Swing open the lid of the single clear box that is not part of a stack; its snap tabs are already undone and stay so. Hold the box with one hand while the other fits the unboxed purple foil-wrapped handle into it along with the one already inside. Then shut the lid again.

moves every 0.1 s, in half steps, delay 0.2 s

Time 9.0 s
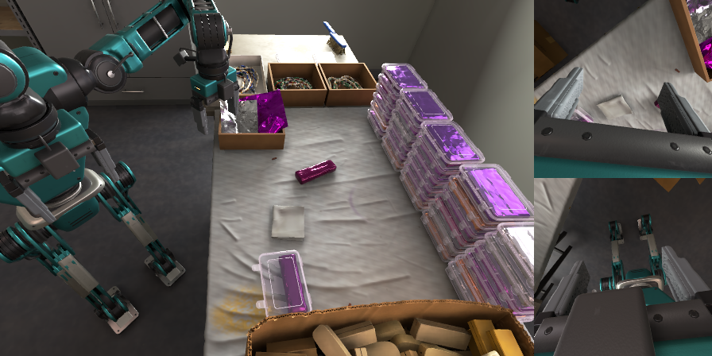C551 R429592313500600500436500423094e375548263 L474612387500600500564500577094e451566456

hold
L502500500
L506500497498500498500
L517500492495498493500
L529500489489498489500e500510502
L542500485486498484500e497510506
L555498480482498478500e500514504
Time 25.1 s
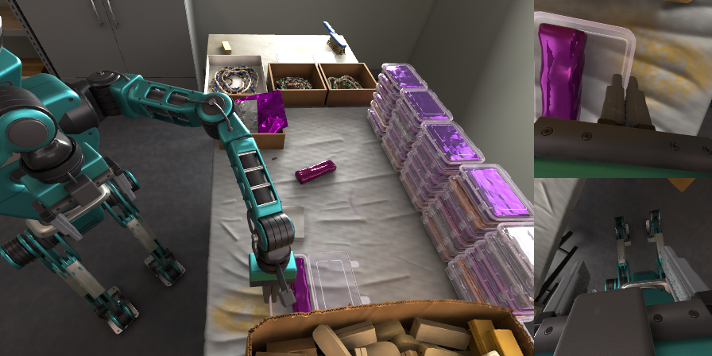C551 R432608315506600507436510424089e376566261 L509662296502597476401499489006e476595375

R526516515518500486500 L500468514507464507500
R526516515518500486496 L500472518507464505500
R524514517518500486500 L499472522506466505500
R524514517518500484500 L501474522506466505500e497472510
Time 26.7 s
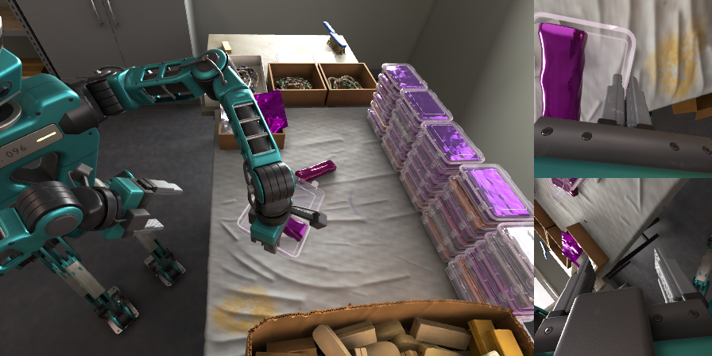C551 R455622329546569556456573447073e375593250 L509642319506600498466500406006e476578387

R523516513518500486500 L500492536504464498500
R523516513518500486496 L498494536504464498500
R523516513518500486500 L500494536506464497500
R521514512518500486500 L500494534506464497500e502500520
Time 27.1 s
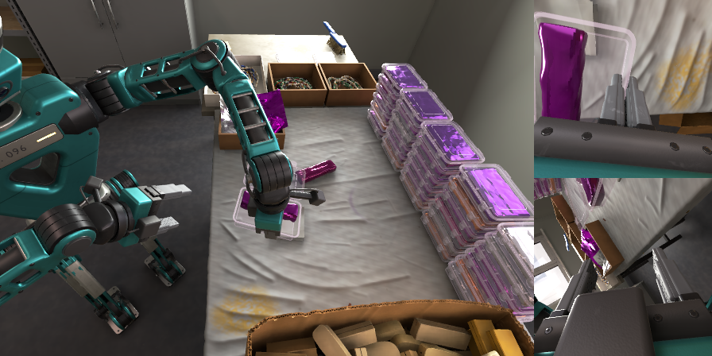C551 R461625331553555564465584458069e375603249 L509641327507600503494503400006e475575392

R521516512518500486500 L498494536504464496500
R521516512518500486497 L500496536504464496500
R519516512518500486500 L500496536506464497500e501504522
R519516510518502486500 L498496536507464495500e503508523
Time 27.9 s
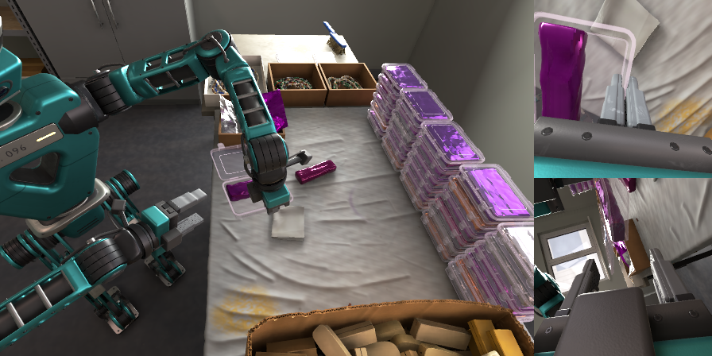C551 R469632336562525575484597481066e375628254 L509639342509599514545508411006e476575402

R515520508518500484500 L500500536505466493500
R513520508516500486500 L500504534505466493500
R507516505513500489500 L499502528505472494500
R504512502509500491500 L498504520502480496500
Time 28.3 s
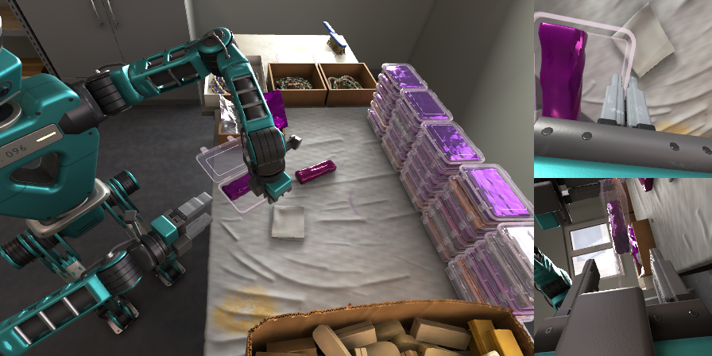C551 R473636338563508577495600494066e373645264 L509639350511597520568507427006e476576407

R502508500505500494500 L499504510502490498500
hold
hold
L500500500500500500500
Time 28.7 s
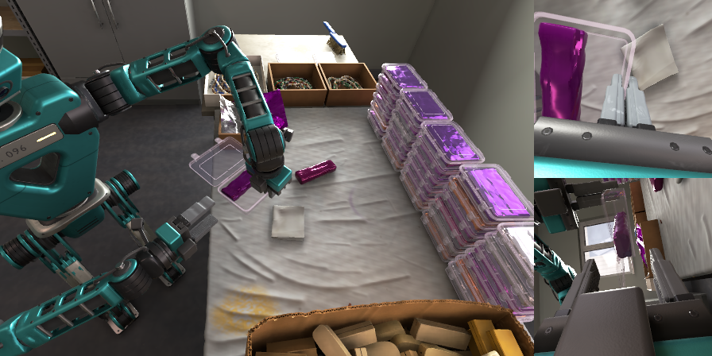C551 R473639338564500577500600500066e371651268 L509640354511597523577507436006e476576409

hold
R502500502500502500497 L500498500
R511500513
R519500526500500500495
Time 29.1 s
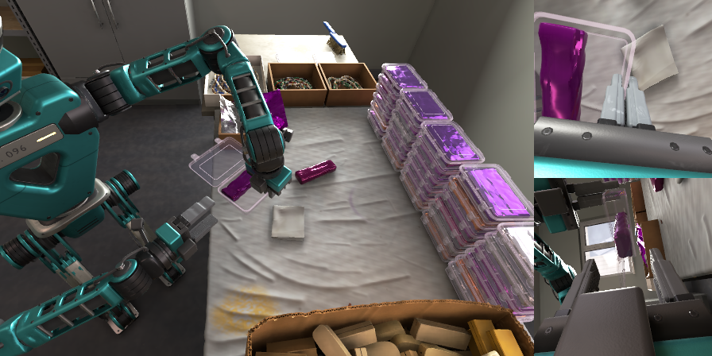C551 R474639339564500577500600500063e371651268 L509640354511597523577506436006e476576409

R533502542500500502496
R542502553500500502495
R542500553500500500496
R537502545500500500497
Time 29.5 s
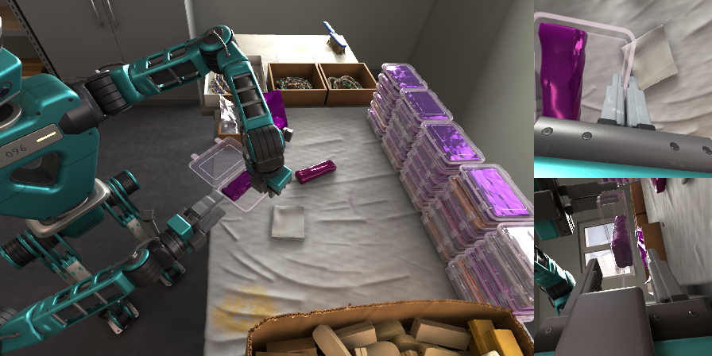C551 R481639347564500577499600500056e379650275 L509640354511597523577506436006e476576409

R527500531
R516500520
R507500509500502500500
R502500504
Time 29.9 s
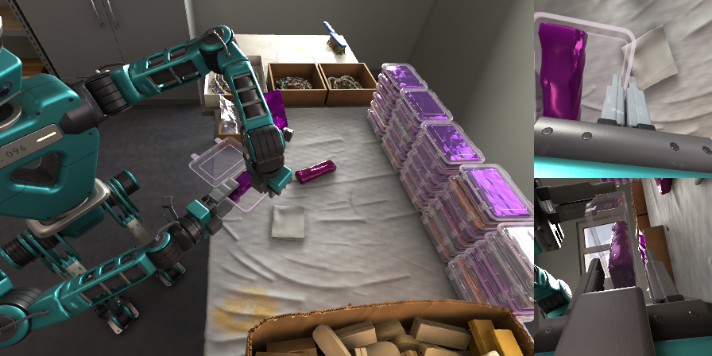C551 R487639355564500577500600500053e385649282 L509640354511597523577506436006e476576409

R500500500
R500500500500500500495
hold
hold
R500500500500500500495
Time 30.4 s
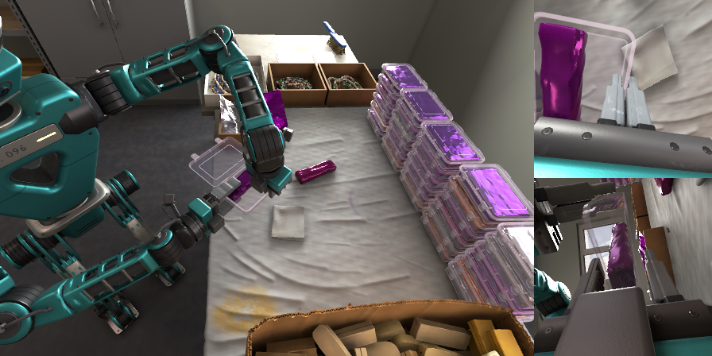C551 R487639355564500576500600500053e385649282 L509640354511597523577506436006e476576409

R500500500500500500495
R500500500500500500495
R500500500500500500495
R500500500500500500495
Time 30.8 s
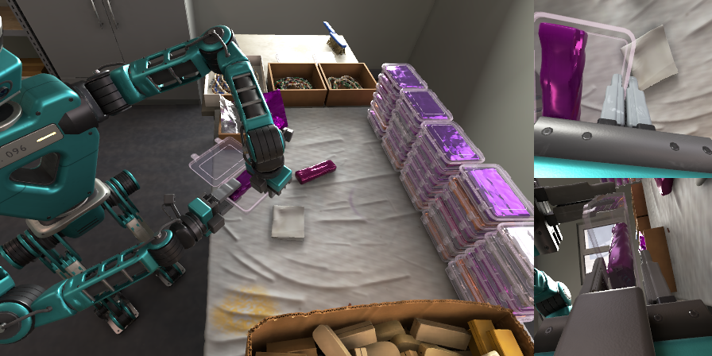C551 R487639355564500576500600500040e385649282 L509640354511597523577506436006e476576409

R500500500500500500495
hold
R500500500500500500495
hold
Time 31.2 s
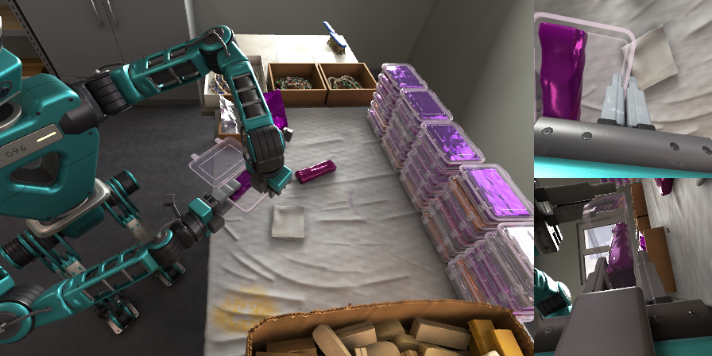C551 R487639355564500576500600500037e385649282 L509640354511597523577506436006e476576409

hold
L500500500500500500517
hold
hold
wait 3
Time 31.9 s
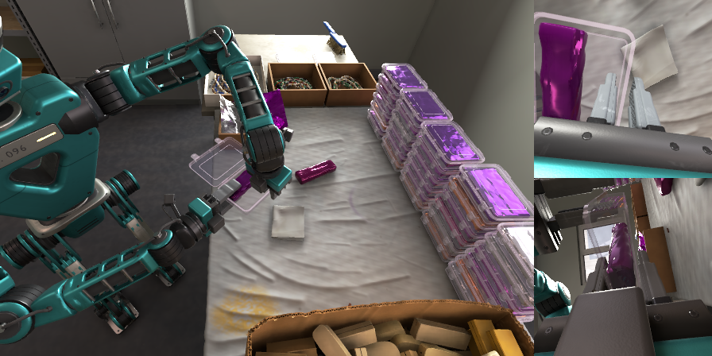C551 R487639355564501576500600500037e385648282 L509640354511597523577506436023e476576409

L498494498
L496480496
L497460494
L499438494
L513442510498504500509
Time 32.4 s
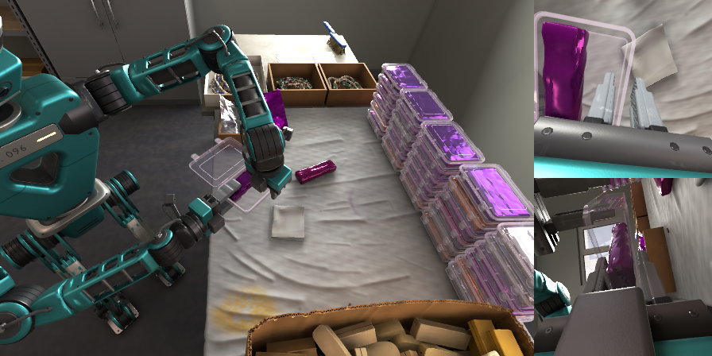C551 R487639355564501576500600500037e385648282 L508635353511597523577506436023e475575408

L536466536498510502500
R500500500 L554496558498514502518
L563516568496516502500
L566528570496516502511
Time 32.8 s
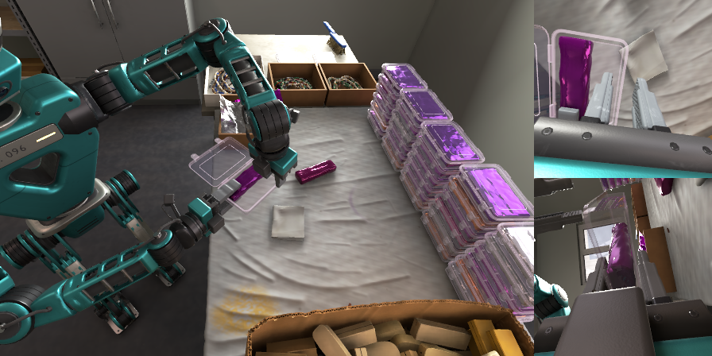C551 R487639355564501576500600500037e385648282 L515627359511597520572506431041e474574413

L569534568496516500500
L567536568496516500511
L565536568496518500500
L565540568496518500509
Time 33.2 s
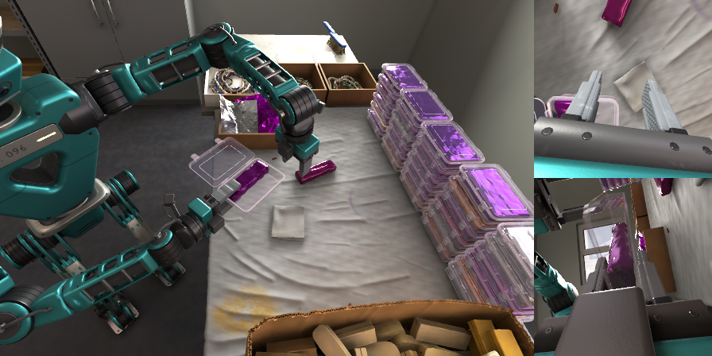C551 R487639355564501576500600500037e385648282 L530634375513598515563504423060e475581421

L565542566496516500500
L563546564496516500500
L559550561498518500500
L549550550498516498500
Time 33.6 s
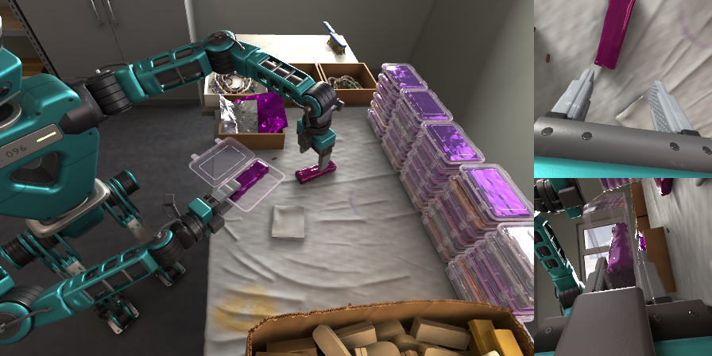C551 R487639355564501576500600500037e385648282 L545644389514598510553502415069e475587424

L533542532498512498500
L516528516
L506512505
hold
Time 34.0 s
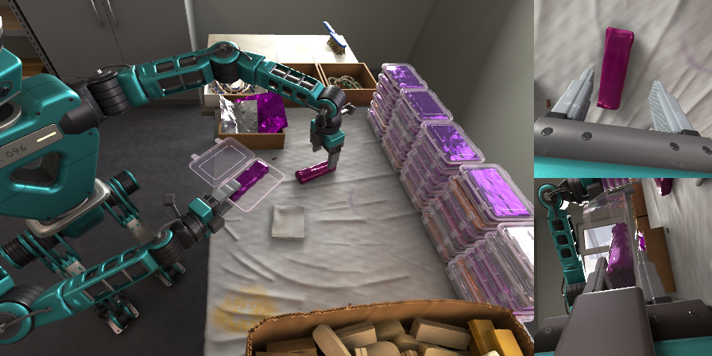C551 R487639355564501576500600500037e385648282 L552653397515599508545500411069e477592422

hold
hold
L492520503498500500497
L485540504
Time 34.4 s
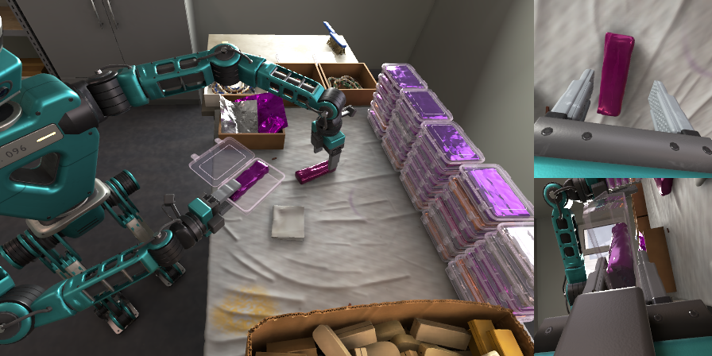C551 R487639355564500576500600500037e385648282 L553653397515598508545500411069e477592422

L483556506500498500497
L485560504
L492548503500500500497
L496532502
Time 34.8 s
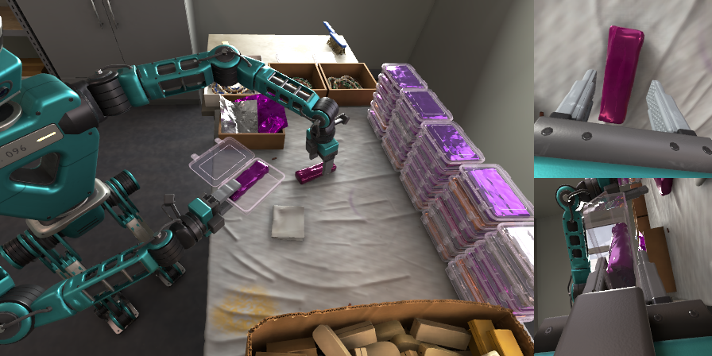C551 R487639355564501576500600500037e385649282 L549666399516598508546500411061e476596426

L498514498500500500497
L500504500
hold
L500500500500500500497
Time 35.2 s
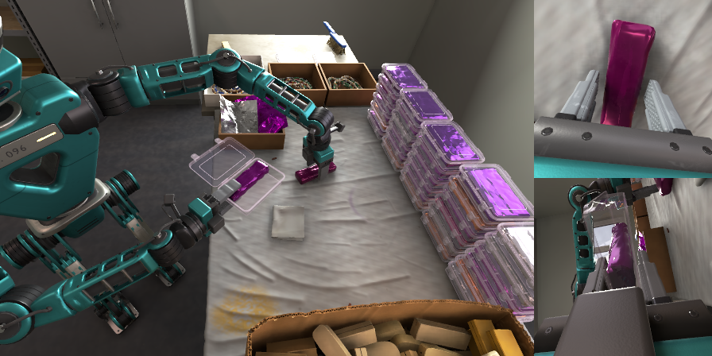C551 R487639355564500576500600500037e385648282 L549669399516598508546500411058e476597426

hold
L500498500500500500497
hold
L500500500500500500497
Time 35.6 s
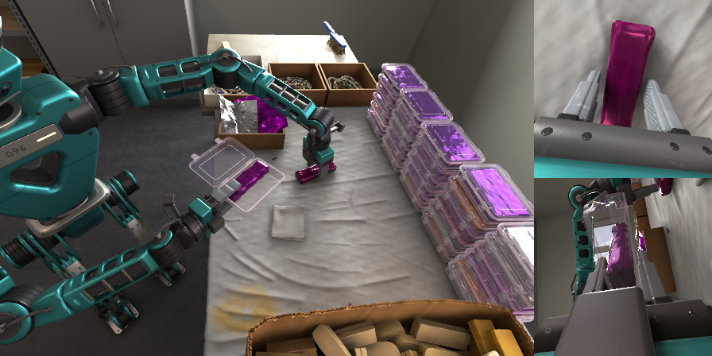C551 R487639355564500576500600500037e385649282 L549669399516598508546500411052e476597426

hold
L500500500500500500497
hold
L500500500500500500497
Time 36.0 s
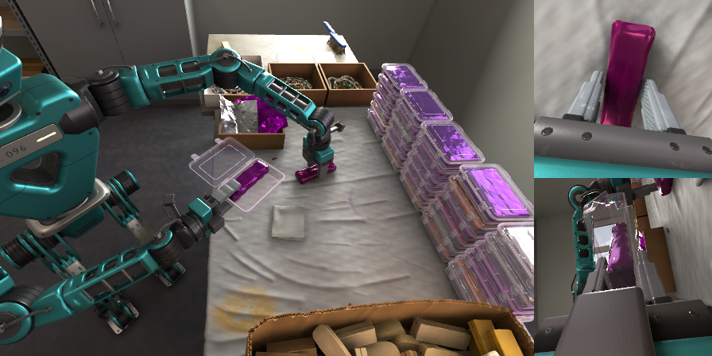C551 R487639355564500576500600500037e385649282 L549669399516598508546500411046e476597426

hold
L500500500500500500497
hold
L500500500500500500497
L500500500500500500497
L500500500500500500497
L500500500500500500497
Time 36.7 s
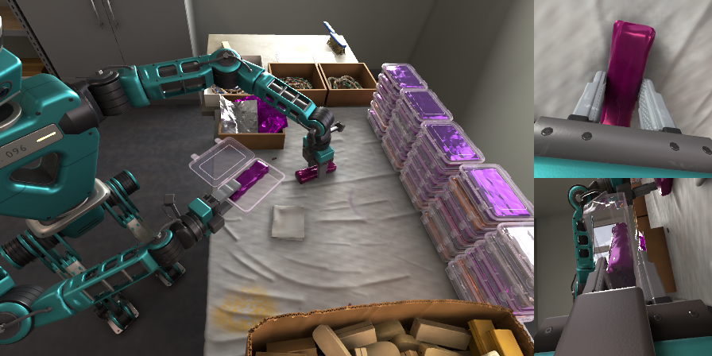C551 R487639355564500576500600500037e385649282 L549669399516598508546500411042e476597426

L500500500500500500497
L500498500500500500497
L500484500500500500497
L500466498500498500497
L496438496500496500500
L491416493500492500497
L480404484500488500500
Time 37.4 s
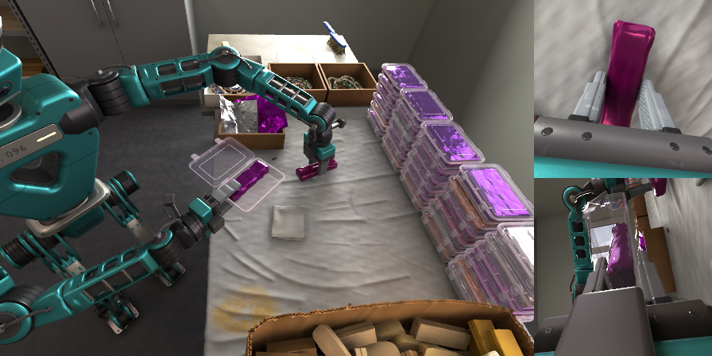C551 R487639355564500576500600500037e385649282 L548658398515598508548500412042e476595427

L471404475500486502500e491462505
L460412461500486502500e492462501
L449422450500486500500
L440434443500484500500
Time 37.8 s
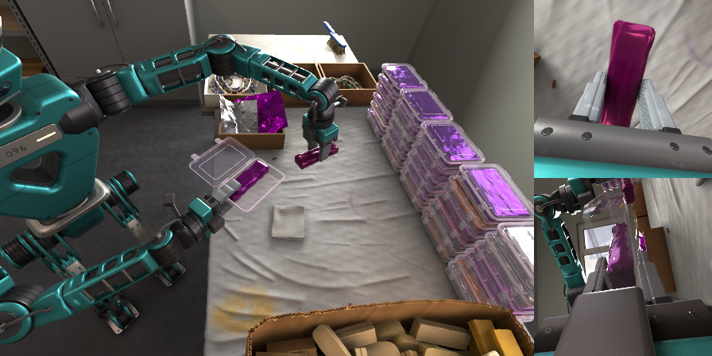C551 R487639355564500576500600500037e385649282 L542640392514599509555500417042e474587429

L435444438500484500500
L429454434500486502500
L428464429500486502500
L426472427500486502500e501474478
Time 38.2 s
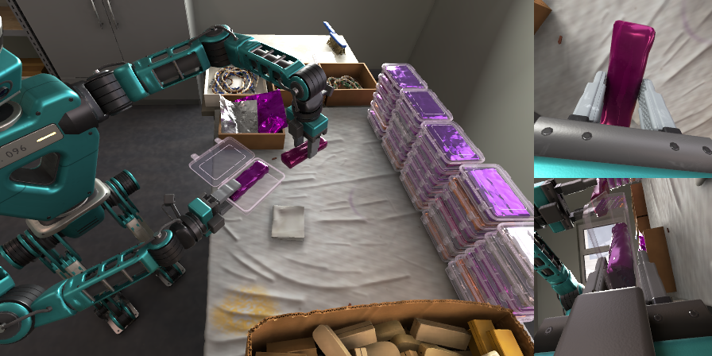C551 R487639355564500576500600500037e385649282 L528627379513599511565499424042e472582428

L424478425500486500500e501472472
L422486427500484500500e504474466
L426492429500486502500
L440500443500488502500
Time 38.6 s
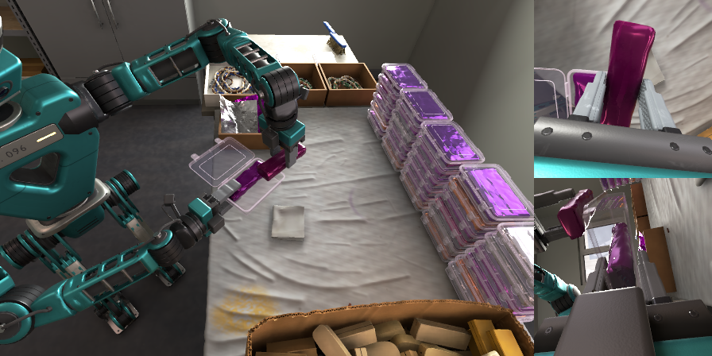C551 R487639355564500576500600500037e385648282 L511623363512598512573499431042e473577422

L458506459500492500500
L478504479
hold
L500500500500500502500
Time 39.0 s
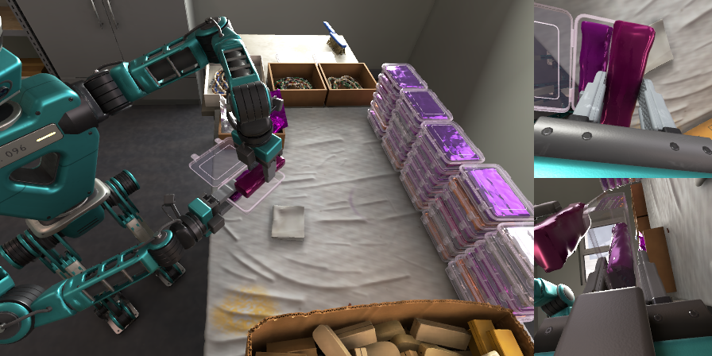C551 R487639355564500576500600500037e385648282 L501623354512598513577500436042e473574417

hold
hold
L500512500
L500524500
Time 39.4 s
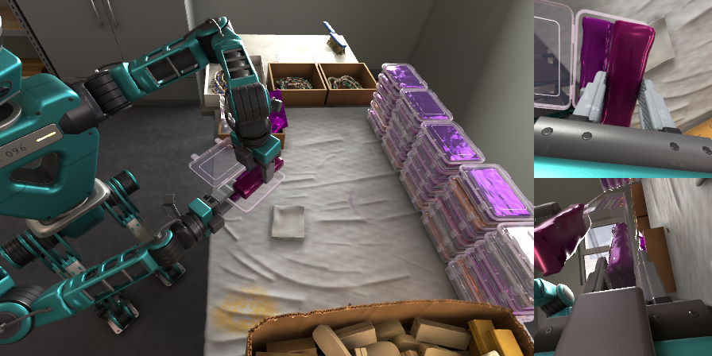C551 R487639355564500576500600500037e385648282 L501623354511599513577500436042e473574417

L500534498
L498536498
L498532500
L500526500
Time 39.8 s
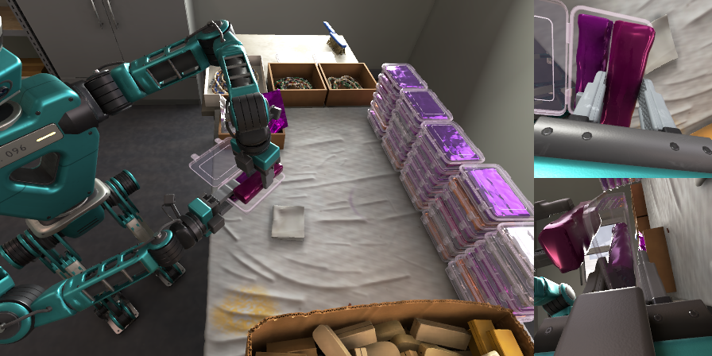C551 R487639355564501576500600500037e385648282 L501630354511598513577500436042e474577417

L500520500
L500514500
hold
hold
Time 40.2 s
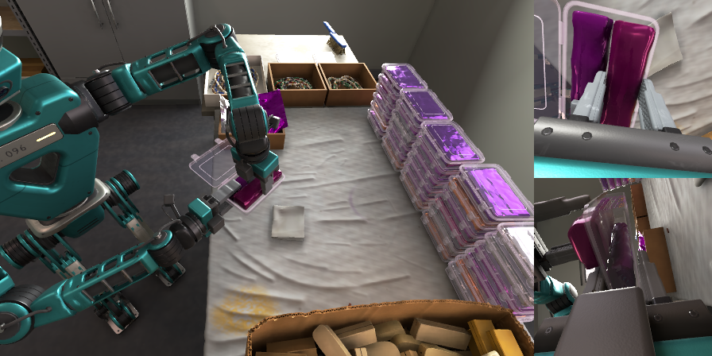C551 R487639355565500576500600500037e385649282 L501634354511599513577500436042e475578417

hold
L498500500500498500512
hold
hold
hold
